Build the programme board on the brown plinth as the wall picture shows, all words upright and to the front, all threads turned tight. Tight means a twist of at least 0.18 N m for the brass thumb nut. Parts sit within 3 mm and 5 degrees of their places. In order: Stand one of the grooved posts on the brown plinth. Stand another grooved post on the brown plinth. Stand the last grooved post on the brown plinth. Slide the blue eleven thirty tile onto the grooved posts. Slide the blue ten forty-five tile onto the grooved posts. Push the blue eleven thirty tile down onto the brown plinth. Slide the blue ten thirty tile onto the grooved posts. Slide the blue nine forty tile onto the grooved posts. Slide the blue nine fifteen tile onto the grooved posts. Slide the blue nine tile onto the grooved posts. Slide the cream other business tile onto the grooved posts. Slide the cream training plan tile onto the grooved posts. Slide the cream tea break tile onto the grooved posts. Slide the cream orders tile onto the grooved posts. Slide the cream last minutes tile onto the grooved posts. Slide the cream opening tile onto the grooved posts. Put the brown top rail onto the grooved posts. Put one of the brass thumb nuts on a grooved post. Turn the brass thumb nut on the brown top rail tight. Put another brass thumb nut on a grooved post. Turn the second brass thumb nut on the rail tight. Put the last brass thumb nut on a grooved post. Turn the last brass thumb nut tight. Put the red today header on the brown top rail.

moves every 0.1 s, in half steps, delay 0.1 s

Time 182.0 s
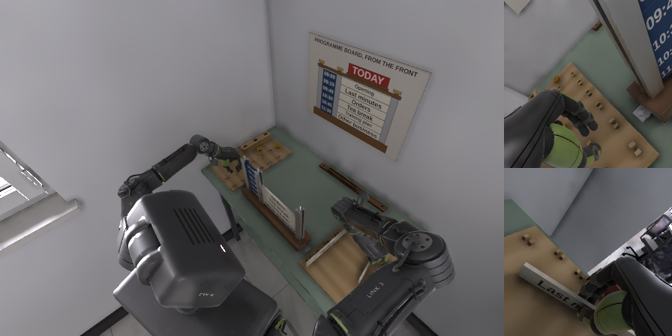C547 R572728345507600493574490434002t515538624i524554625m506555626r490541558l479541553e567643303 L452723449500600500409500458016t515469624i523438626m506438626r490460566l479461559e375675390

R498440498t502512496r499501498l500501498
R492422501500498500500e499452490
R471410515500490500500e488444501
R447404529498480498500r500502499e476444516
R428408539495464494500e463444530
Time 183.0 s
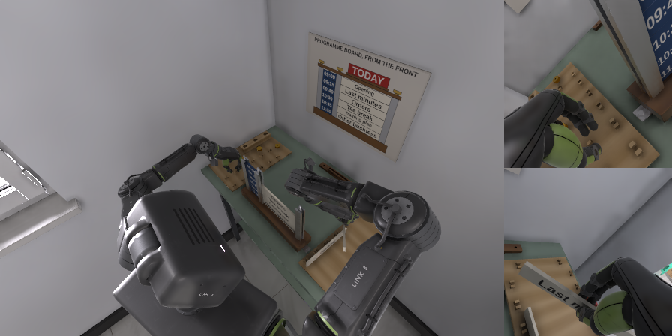C547 R541688363520598498597480489002t515538624i524554625m506555626r490543555l478542551e549613312 L452723449500600499409500458016t515469624i523438626m506438626r490460566l479461559e375675390

R397440552499438490500e440460522
R397442552501438492500e443464518
R397446552503438492500e447470513
R397450552505440491500e459488516
R400460548505454493500e473522531
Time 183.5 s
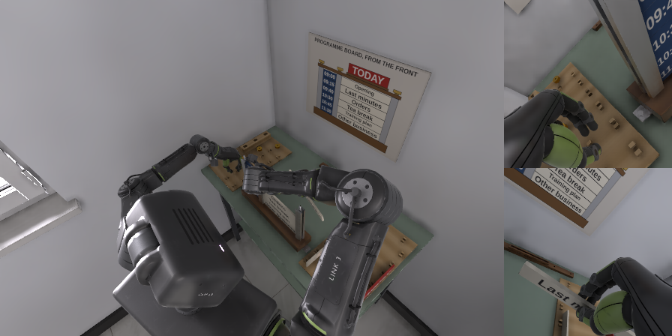C547 R512673378527596513585471544002t515538624i524554625m506555626r490543555l478542551e534604317 L452723449500600499409500458016t515469624i523438626m506438626r490460566l479461559e375676390

R410470543504468496500e480544542
R435490531502482498500e482550542
R460508518502492500500e485546534
R481524508e497548526
R494528499e506546520
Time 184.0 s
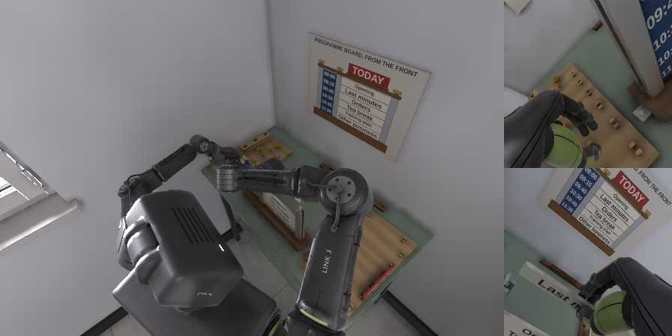C547 R496672387526595518576468557002t515538624i524554625m506555626r490543555l478542551e530617327 L452723449500600499409500458016t515469624i523438626m506438626r490460566l479461559e375676390

R500518496e505530512
R502506496
hold
hold
R502502498498502500500
R504506500494502501500
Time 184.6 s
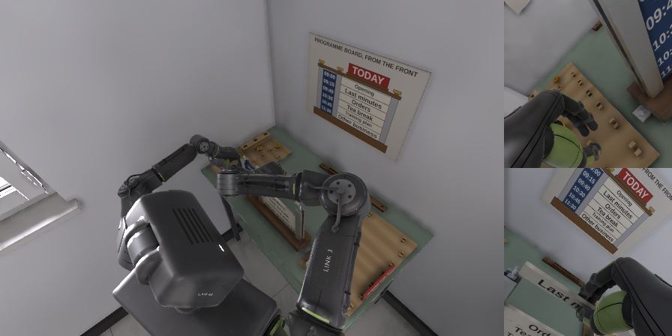C547 R496675386526595518576468556002t515538624i524554625m506555626r490543555l478542551e531621328 L452723449500600500409500458016t515469624i523438626m506438626r490460566l479461559e375675390

R504508500492502503500
R502508498494502503500
R502506496
R500504496
R498502498500498500500
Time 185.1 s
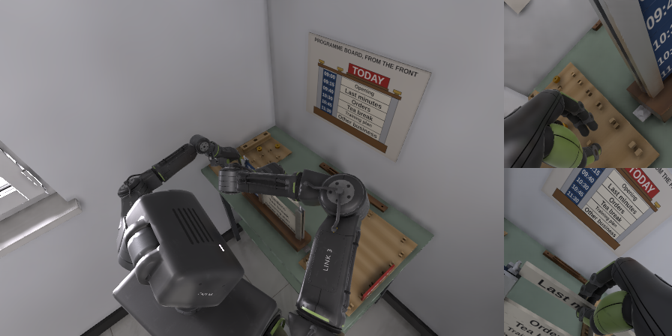C547 R497677386525596513577472557002t515538624i524554625m506555626r490543555l478542551e531622329 L452723449500600500409500458016t515469624i523438626m506438626r490460566l479461559e375675390

R496502500
R498502498500498500500
R500502496502500502500
R500500496
R500500496498502504500
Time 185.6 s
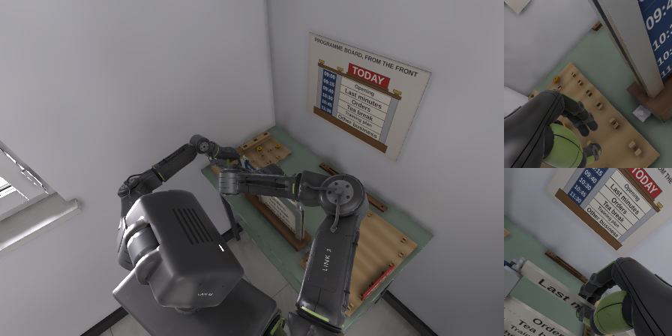C547 R496678387524596514577472557002t515538624i524554625m506554626r490543555l478542551e531623329 L452723449500600500409500458016t515469624i523438626m506438626r490460566l479461559e375675390

R502500498493502513500
R508502499490502519500
R510504501486500519500
R510508503486500519500
R506510501491500513500
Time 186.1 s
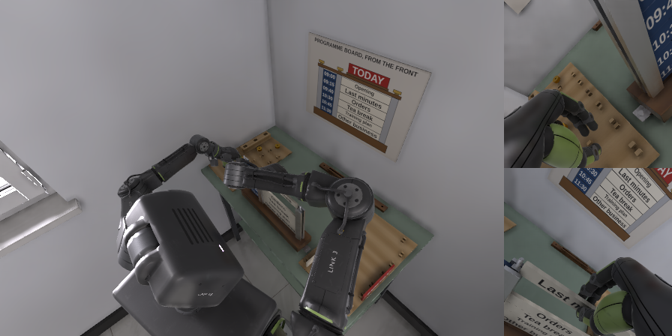C547 R497680387511599505580488558002t515538624i524554625m506555626r490543555l478542551e536626328 L452723449500600500409500458016t515469624i523438626m506438626r490460566l479461559e375675390

R502510500497500506500
R500504498498500502500
R502500496
hold
hold
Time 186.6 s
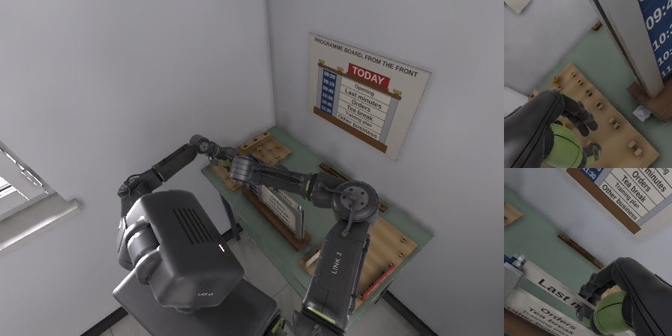C547 R497682387506600502581494559002t515538624i524554625m506555626r490543555l478542551e537628328 L452723449500600500409500458016t515469624i523438626m506438626r490460566l479461559e375675390

R500524498
R500550496
R500554496500498498500e503548510
R500538496e503542508
R500520496e500522504
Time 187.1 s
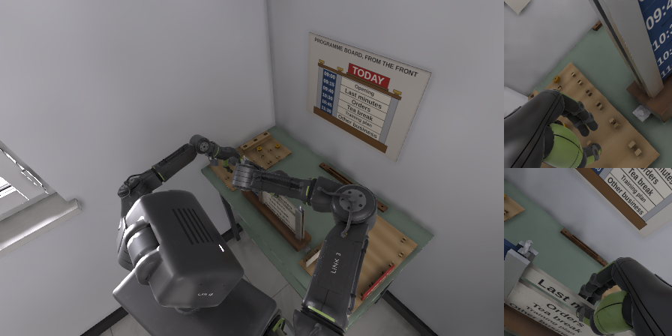C547 R497692387507600501580493559002t515538624i524554625m506555626r490543555l478542551e538636329 L452723449500600499409500458016t515469624i523438626m506438626r490460566l479461559e375676390

R500504496502500500500e498506502
Re500500500
hold
R502498498t501509497i498495498m500496498
Rt500503499i499498499m500499499
